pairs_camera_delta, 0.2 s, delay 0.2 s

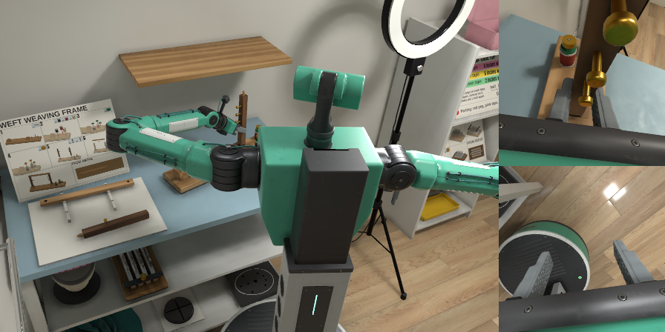R 520 134 1832, -5 81 58, 99 10 -5, 76. L -35 -156 1942, 61 15 77, 65 47 -60, 24. Base. Camera 1151, 5 -81 -58

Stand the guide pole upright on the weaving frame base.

R: position x=+0 y=+0 z=+0 | L: position x=+0 y=+9 z=+6 rotation rx=+0.1 ry=+0.0 rz=+0.0 grip=-24 | base forward=+0 left=+0 turn_left=+0.0
